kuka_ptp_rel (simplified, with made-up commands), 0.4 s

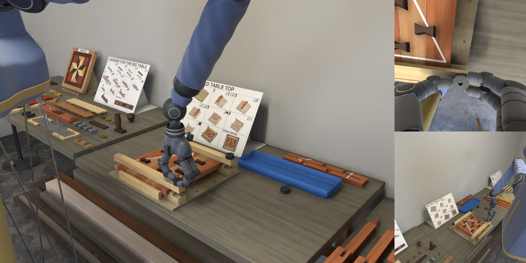R joints 33 95 -90 129 -39 -29 -138, 260 -555 87, 1 0 -100, -36 -93 0, 24, tips 0 -25 157, 15 21 159, -15 22 160. Torso joints 895. Base. Camera -776 -992 724, 88 31 -37, 32 -95 -2

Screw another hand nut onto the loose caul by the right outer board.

PTP_REL {A1 6.32, A2 -0.12, A3 -5.83, A4 -0.16, A5 -0.79, A6 -0.34, A7 39.73}
GRIP(9.1)
SET_torso({t1 1.0})
